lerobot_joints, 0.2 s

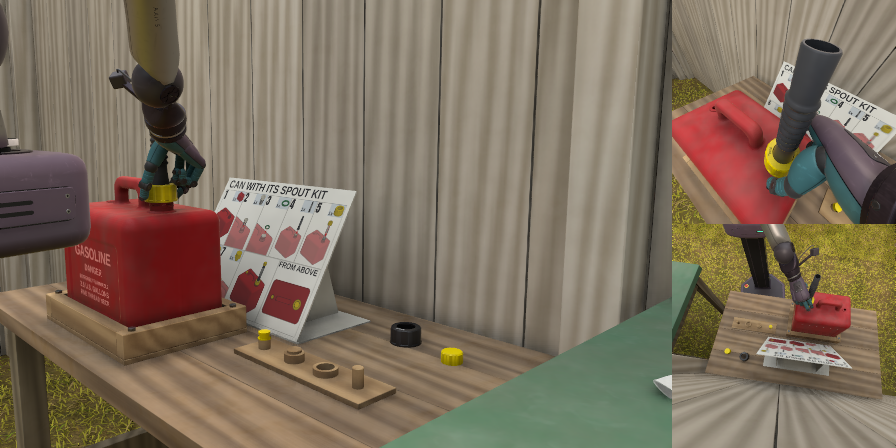R joints -9 44 24 102 33 -6 -13, 544 325 271, -9 43 -90, 99 16 -3, 61, tips 15 9 124, 23 85 126, 7 85 125, -10 40 66, -22 39 60. Torso joints 715. Base. Camera -177 -590 390, 80 58 -16, 59 -81 0
{"j1.pos": -9.1, "j2.pos": 43.9, "j3.pos": 24.0, "j4.pos": 101.9, "j5.pos": 32.8, "j6.pos": -5.8, "j7.pos": -13.1, "grip.pos": 64, "thumb_x.pos": 14.6, "thumb_y.pos": 8.8, "thumb_z.pos": 124.5, "index_x.pos": 23.4, "index_y.pos": 85.4, "index_z.pos": 125.9, "middle_x.pos": 6.8, "middle_y.pos": 85.1, "middle_z.pos": 124.7, "ring_x.pos": -9.6, "ring_y.pos": 39.8, "ring_z.pos": 66.3, "little_x.pos": -21.7, "little_y.pos": 39.2, "little_z.pos": 59.9, "t1.pos": 715.2, "forward.pos": 0.0, "left.pos": 0.0, "turn_left.pos": 0.0}

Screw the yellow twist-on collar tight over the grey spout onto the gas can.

{"j1.pos": 6.8, "j2.pos": 54.6, "j3.pos": 40.2, "j4.pos": 90.1, "j5.pos": 14.7, "j6.pos": 16.5, "j7.pos": -30.0, "grip.pos": 65, "thumb_x.pos": 14.7, "thumb_y.pos": 7.7, "thumb_z.pos": 124.5, "index_x.pos": 23.3, "index_y.pos": 85.4, "index_z.pos": 126.0, "middle_x.pos": 6.8, "middle_y.pos": 85.2, "middle_z.pos": 124.8, "ring_x.pos": -9.6, "ring_y.pos": 39.8, "ring_z.pos": 66.3, "little_x.pos": -21.6, "little_y.pos": 39.2, "little_z.pos": 60.0, "t1.pos": 715.2, "forward.pos": -0.1, "left.pos": -0.2, "turn_left.pos": 0.0}
